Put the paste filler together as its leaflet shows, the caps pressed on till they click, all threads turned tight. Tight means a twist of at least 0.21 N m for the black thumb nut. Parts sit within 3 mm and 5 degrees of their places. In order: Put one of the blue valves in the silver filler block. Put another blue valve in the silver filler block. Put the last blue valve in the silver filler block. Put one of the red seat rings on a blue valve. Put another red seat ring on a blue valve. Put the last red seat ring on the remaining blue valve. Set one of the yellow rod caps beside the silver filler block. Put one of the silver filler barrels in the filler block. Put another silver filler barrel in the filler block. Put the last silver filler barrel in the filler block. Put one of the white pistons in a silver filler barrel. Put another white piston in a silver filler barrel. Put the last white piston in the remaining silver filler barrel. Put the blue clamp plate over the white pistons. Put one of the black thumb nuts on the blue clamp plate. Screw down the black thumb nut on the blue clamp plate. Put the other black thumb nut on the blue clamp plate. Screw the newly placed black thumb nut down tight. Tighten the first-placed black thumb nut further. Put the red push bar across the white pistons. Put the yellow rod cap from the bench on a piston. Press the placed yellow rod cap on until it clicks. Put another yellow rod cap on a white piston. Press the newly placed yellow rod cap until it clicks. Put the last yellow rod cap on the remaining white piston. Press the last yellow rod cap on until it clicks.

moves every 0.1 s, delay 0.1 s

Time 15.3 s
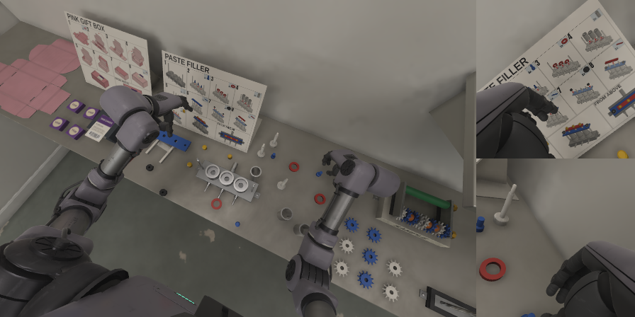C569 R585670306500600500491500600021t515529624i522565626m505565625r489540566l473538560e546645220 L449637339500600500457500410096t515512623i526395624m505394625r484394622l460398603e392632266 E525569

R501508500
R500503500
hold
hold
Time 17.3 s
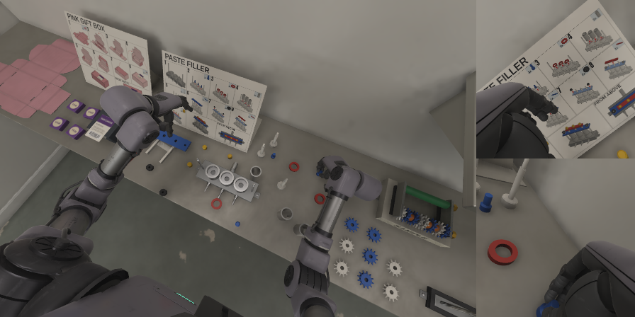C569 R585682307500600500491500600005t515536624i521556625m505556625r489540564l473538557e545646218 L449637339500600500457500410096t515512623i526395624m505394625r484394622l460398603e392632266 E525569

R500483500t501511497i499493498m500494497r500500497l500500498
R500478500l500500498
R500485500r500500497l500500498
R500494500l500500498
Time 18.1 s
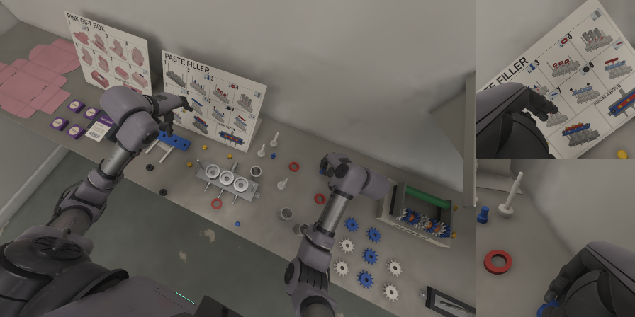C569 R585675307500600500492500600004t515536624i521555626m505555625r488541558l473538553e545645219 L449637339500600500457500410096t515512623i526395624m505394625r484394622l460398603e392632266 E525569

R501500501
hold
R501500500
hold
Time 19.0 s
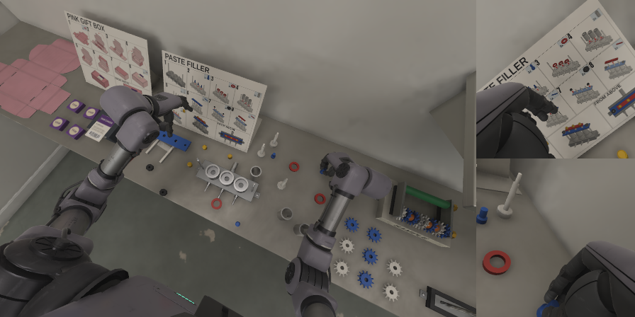C569 R586670307500600500492500600004t515536624i521555626m505556625r488542556l472539551e546645220 L449637339500600500457500410096t515512623i526395624m505394625r484394622l460398603e392632266 E525569

R500469506500501500500
R500461513500503501500
R500458519500504501500
R500460525500505500500
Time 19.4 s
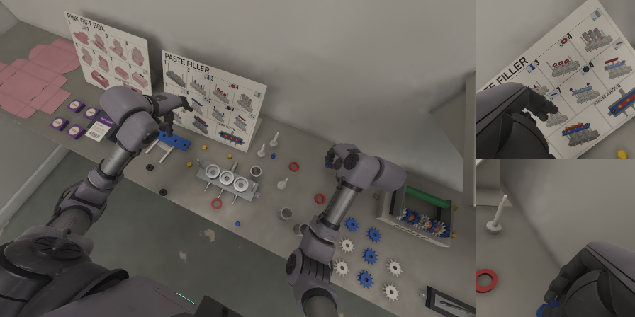C569 R586654313500600500496500600004t515536624i521555626m505556625r488542556l472539551e546640228 L449637339500600500457500410096t515512623i526395624m505394625r484394622l460398603e392632266 E525569

R500467527500506500500
R500477525500505500500
R500483522500505500500i499492497r500501500l500501500
R500491514
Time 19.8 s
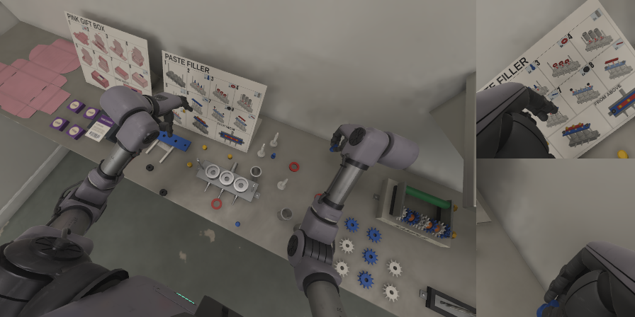C569 R586645322499600500503500600004t515536624i521555626m505556625r488542556l472539551e546633240 L449637339500600500457500410096t515512623i526395624m505394625r484394622l460398603e392632266 E525569

hold
hold
hold
hold
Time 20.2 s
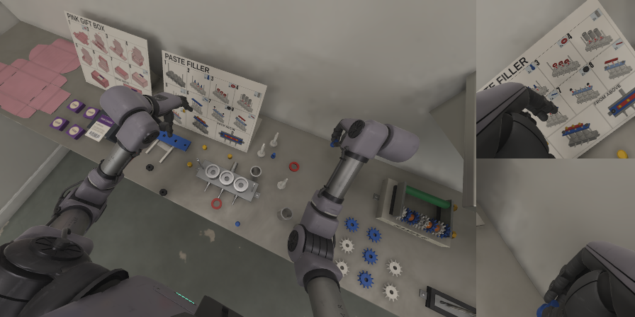C569 R586645323499600500504500600004t515536624i521555625m505555625r488543556l472540551e546632241 L449637339500600500457500410096t515512623i526395624m505394625r484394622l460398603e392632266 E525569

Rt501512496 B498504501
Rt501513496 B495513502
B491523504
R497501500500500500500 B488532506
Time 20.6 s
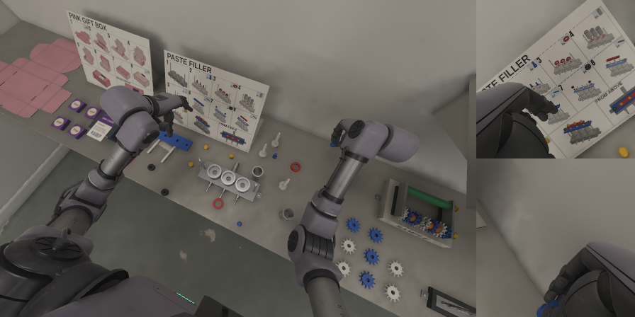C569 R580644324500600500503500600004t515536624i521555625m505556625r488543556l472540551e543632241 L444637339500600500458500409096t515512623i526395624m505394625r484394622l460398603e389632266 E525569

R498500500 B484541508
B482548509
B479555510
B477559511
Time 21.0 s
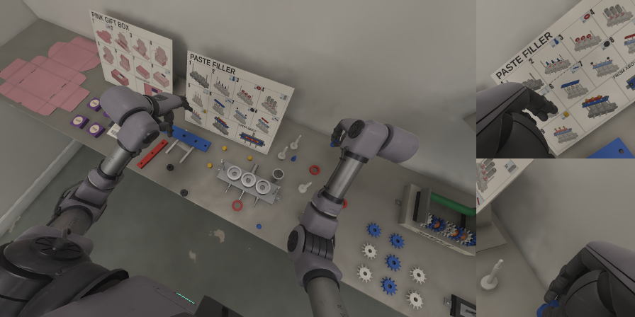C569 R572645324500600500503500600004t515536624i521555625m505556625r488543556l472540551e537633240 L435637338500600500458500409096t515512623i526395624m505394625r484394622l460398603e383633264 E525569

B475563512
B474566512
B474566512
B474566512
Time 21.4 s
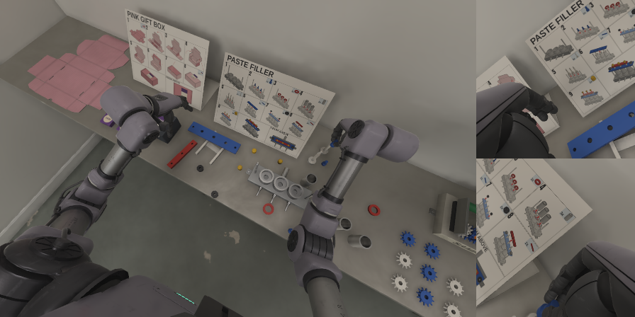C569 R582647327500600500503500600004t515536624i521555625m505556625r488543556l472540551e543635244 L446639341500600500458500409096t515512623i526395624m505394625r484394622l460398603e389635268 E525569

B475563512
B477559511
B480553510
B482547508
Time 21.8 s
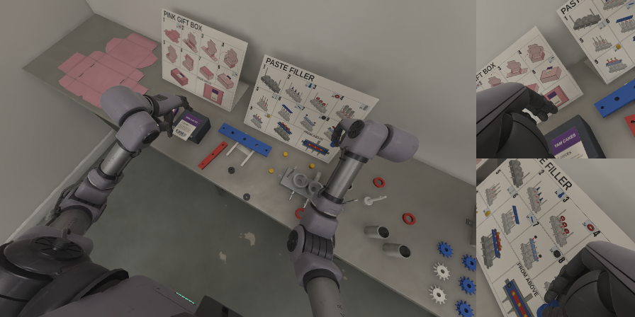C569 R581648323500600500504500600004t515536624i521555625m505556625r488543556l472540551e541635241 L445640339500600500457500410096t515512623i526395624m505394625r484394622l460398603e388635266 E525569

Ri499491497 B485539507
B488531506
B491523505
B495513503
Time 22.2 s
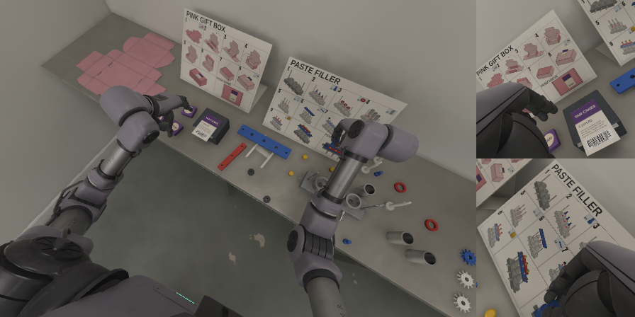C569 R578644324500600500504500600004t515536624i521555626m505556625r488543556l472540551e538631241 L441636340500600500457500410096t515512623i526395624m505394625r484394622l460398603e384631267 E525569

hold
Rt502514495i499491496m500494497
hold
hold
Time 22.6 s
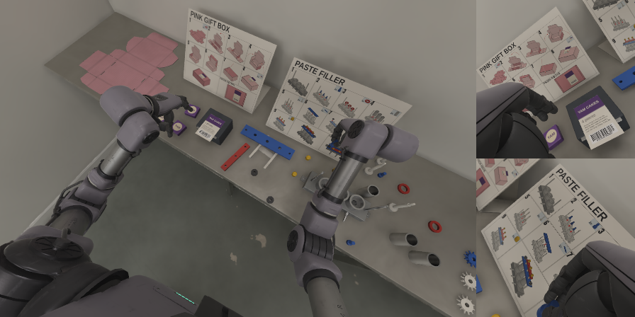C569 R585645323500600500503500600004t515536624i521554625m505555625r488543556l472540551e545632241 L448637338500600500458500409096t515512623i526395624m505394625r484394622l460398603e391632265 E525569

Rt502515495
hold
Ri499490496
Rm500493497
Rt502516494
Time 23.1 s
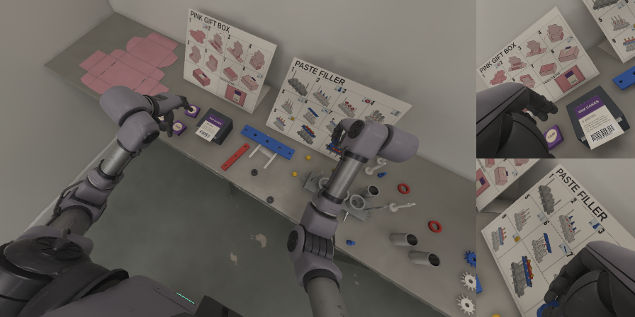C569 R584645324500600500503500600004t515536624i521554625m505555625r488543556l472540551e545632241 L448637338500600500458500409096t515512623i526395624m505394625r484394622l460398603e391632265 E525569

hold
hold
E488498
E462493
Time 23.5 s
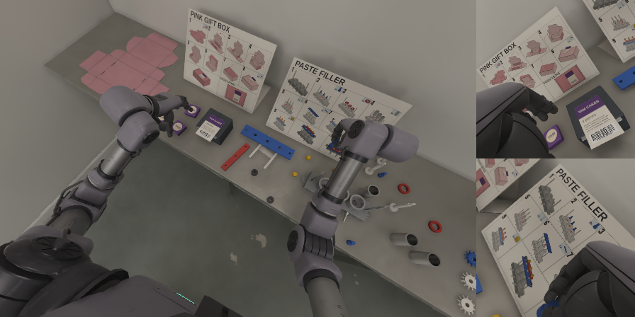C569 R582649322500600500504500600004t515536624i521554625m505555625r488543556l472540551e543637239 L446641337500600500457500410096t515512623i526395624m505394625r484394622l460398603e389637264 E524569

E428487
E395481
E370476
E358474
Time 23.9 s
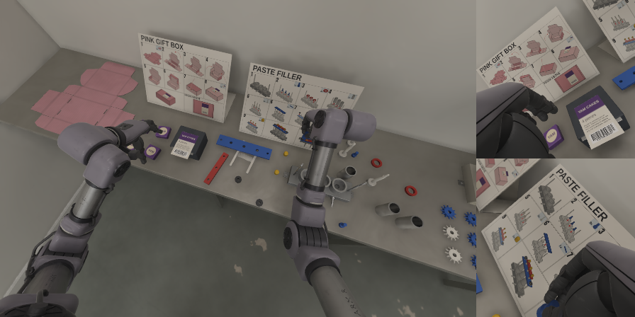C566 R564642337500600500479500598004t515536624i521554625m505555625r488543556l472540551e546629247 L428634319500600500481500402096t515512623i526395624m505394625r484394622l460398603e391630234 E504565

E359474
E375477
E403482
E440489
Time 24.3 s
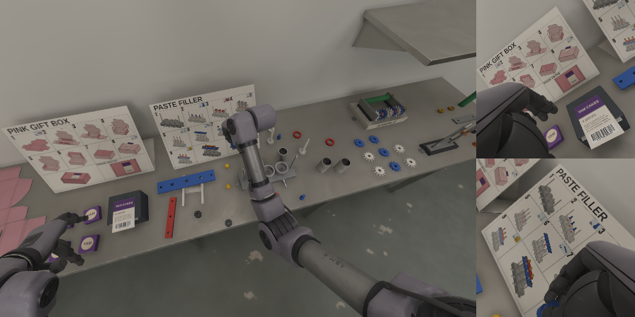C560 R494647355500600500429500571004t515536624i521554625m505555625r488543556l472540551e527635269 L389639265500600500537500407096t515512623i526395624m505394625r484394622l460398603e404635174 E472559

hold
hold
hold
hold
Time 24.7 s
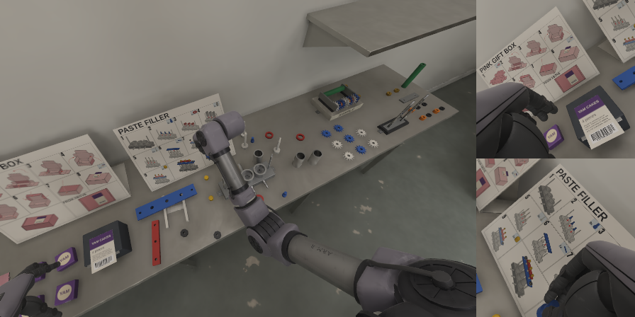C558 R470653349500600500416500554004t515536624i521554625m505555625r488543556l472540551e521640273 L387645240500600500556500417096t515512623i526395624m505394625r484394622l460398603e420641154 E466558

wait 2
R506497496
R513495492500500501500
R522499486500500502500
R530505481499500502500
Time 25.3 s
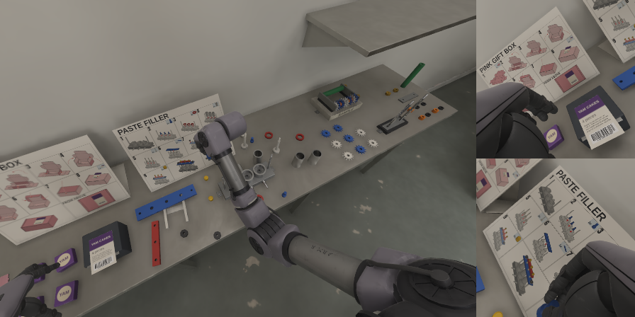C558 R474652346498600500416498554004t515536624i521554625m505555625r488543556l472540551e524643271 L387645240500600500556500417096t515512623i526395624m505394625r484394622l460398603e421641153 E466558

R538514477499500502500
R542521474499500503500
R538527476
R531530481499500502500
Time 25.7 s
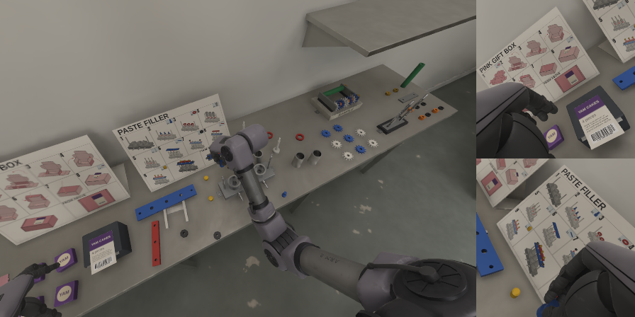C558 R490660336495600500416496554004t515536624i521554625m505555625r488543556l472540551e539654261 L387645240500600500556500417096t515512623i526395624m505394625r484394622l460398603e420641153 E466558

R520531488
R512528493499499501500
R505521496
R502514499
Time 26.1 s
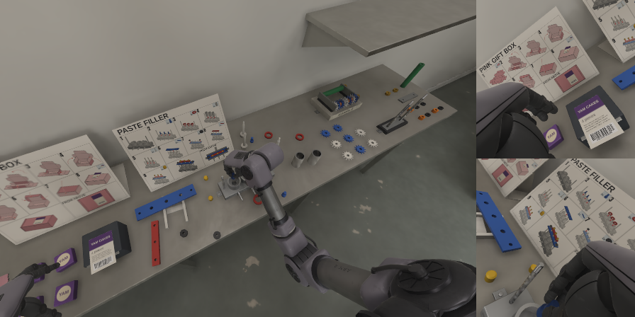C558 R496671332493600498416495554003t515536624i521554625m505555625r488543556l472540551e550658255 L387645240500600500556500417096t515512623i526395624m505394625r484394622l460398603e420641153 E466558

R500507500
Rt503515495i499489495
hold
hold
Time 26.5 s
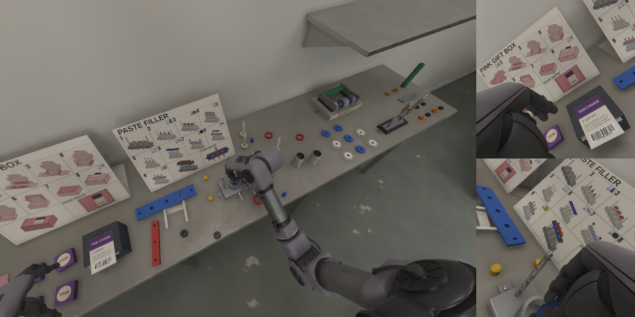C558 R496673332493600498416495554003t515536624i521554625m505555625r488543556l472540551e551658255 L387645240500600500556500417096t515512623i526395624m505394625r484394622l460398603e421641153 E466558

hold
hold
R499500500
hold
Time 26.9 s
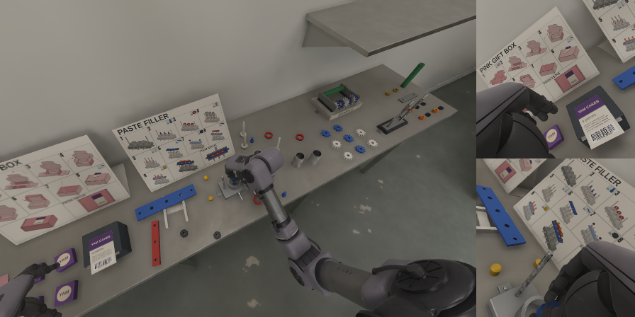C558 R496673332493600498416495554003t516536624i521554625m505555625r488543556l472540551e551658254 L387645240500600500556500417096t515512623i526395624m505394625r484394622l460398603e421641153 E466558

hold
hold
R500506500500500499500
R499512501501500497500
R499514500
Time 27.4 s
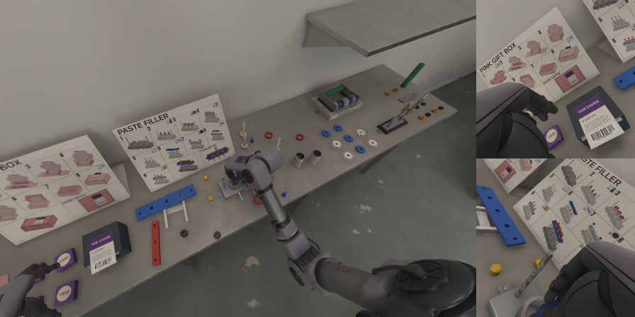C558 R496675332495600499416496554003t516536624i521554625m505555625r488543556l472540551e550658254 L387645240500600500556500417096t515512623i526395624m505394625r484394622l460398603e421641153 E466558

R499513500501500498500
R500512500
R500510501
R500508501
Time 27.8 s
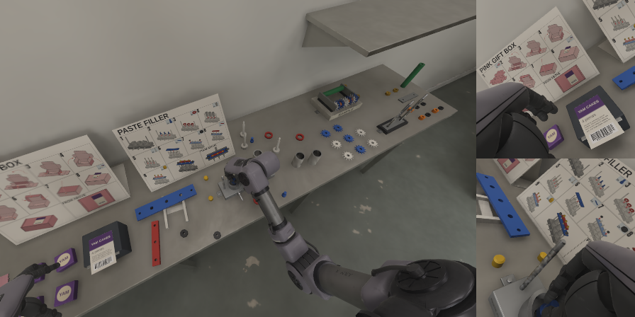C558 R496680332497600499416498554003t516536624i521554625m505555625r488543556l472540551e550658252 L387645240500600500556500417096t515512623i526395624m505394625r484394622l460398603e421641153 E466558

R500505500t501516495
hold
hold
hold
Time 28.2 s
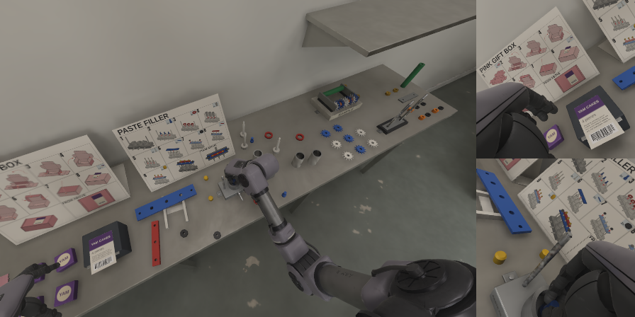C558 R496682332497600500416497554004t515536625i521554625m505555625r488543556l472540551e550659252 L387645240500600500556500417096t515512623i526395624m505394625r484394622l460398603e421641153 E466558

Rt501508498i500495498m500497499
Rt501500500i500500501m500499500
Rt500499500i500501500m500501500
hold
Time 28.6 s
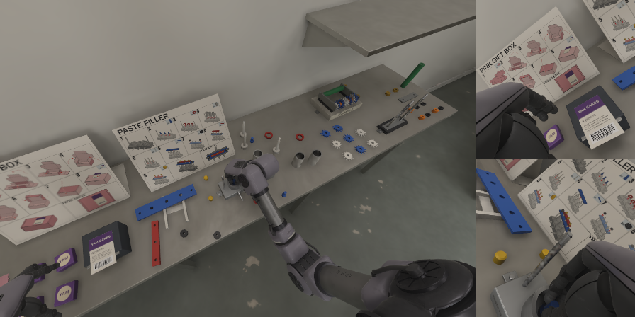C558 R496682332497600500416497554006t515535625i521555626m505555626r488543556l472540551e550659252 L387645240500600500556500417096t515512623i526395624m505394625r484394622l460398603e421641153 E466558

Rt500500499i500501499m500501499
Rt500499500m500502500
Rt500497500i500503500m500504500
Rt500497500i500503500
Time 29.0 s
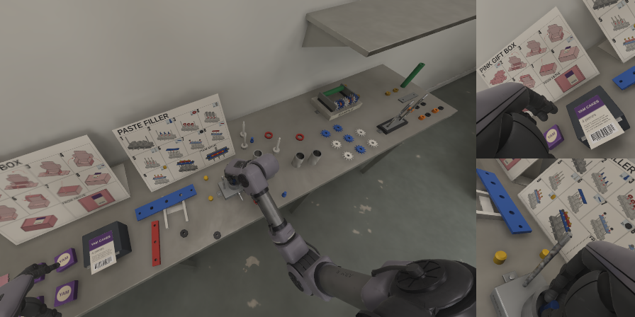C558 R496682332497600500416497554009t515533625i521557625m505557625r488543556l472540551e550659252 L387645240500600500556500417096t515512623i526395624m505394625r484394622l460398603e421641153 E466558

Ri500502500m500503500
Rm500503500
R501496500t500495500i500504500m500507500r500499502l500499502
R501488500t500493500i501506500m500510501r500499505l500499504
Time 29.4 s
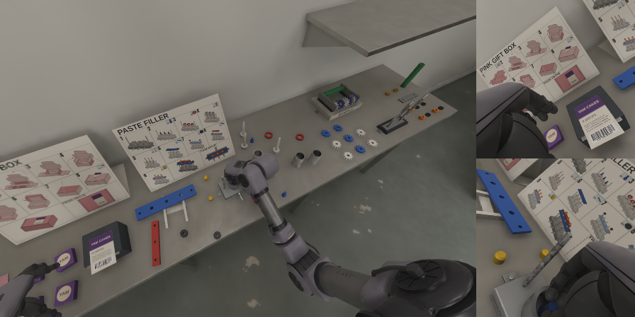C558 R496681332497600500416497554013t515532624i522559625m505561624r488543556l472540552e550658252 L387645240500600500556500417096t515512623i526395624m505394625r484394622l460398603e421641153 E466558

R507482499500496499500t500492500m500506501r500497507l501498505
R517483497500489499500t500497500m500501501r500498506l500498505
R530488495500481500500t500501500r500499505l500499504
R542493493500474500500t500503500m500498500
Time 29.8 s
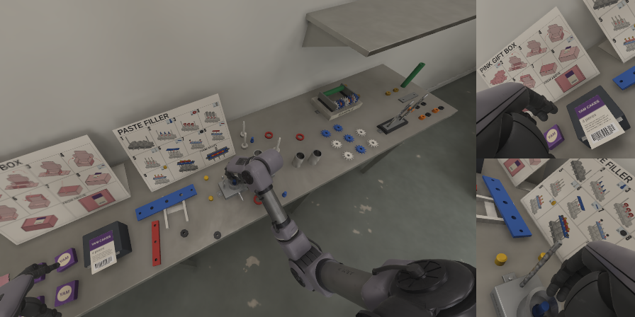C558 R503675331498600500409498540024t515526624i522564625m505566625r489540564l473538558e560658257 L387645240500600500556500417096t515512623i526395624m505394625r484394622l460398603e421641153 E466558

R548497492500469499500r500500502l500500502
R551499491500467499500
R550501490499468500500
R550503490499468500500
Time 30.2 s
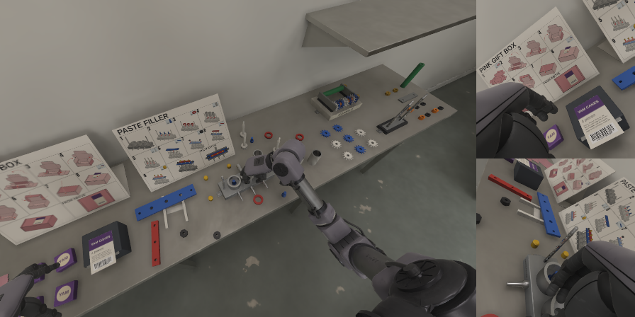C558 R520674328500600500400500502021t515528624i522564625m505565625r489540566l473538559e595648270 L387645240500600500556500417096t515512623i526395624m505394625r484394622l460398603e420641153 E466558

R549505491499469500500
R545505492499471500500
R539507493499474501500
R533508494500478500500
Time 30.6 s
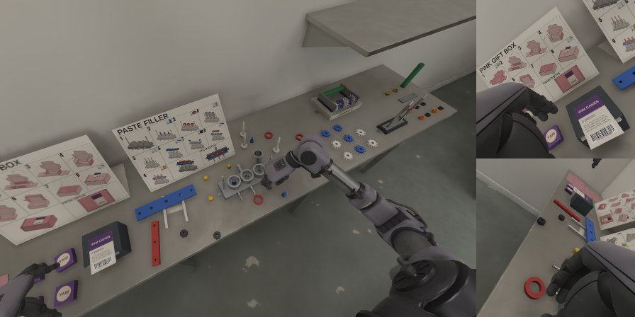C558 R540676324500600500409500459021t515529624i522564625m505565625r489540566l473538560e615632277 L387645240500600500556500417096t515512623i526395624m505394625r484394622l460398603e420641153 E466558

R525509495500484500500
R518511496500489500500
R510509498500494500500
R504505499500497499500
